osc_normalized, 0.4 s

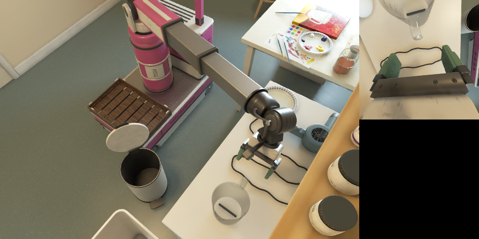R 406 956 966, 45 -1 -89, -2 -100 0, 94. Camera 775 1019 1792, -37 -38 -85, -62 78 -8

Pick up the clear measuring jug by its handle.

[0.140, 0.005, -0.222, -0.002, -0.002, 0.034, -0.60]
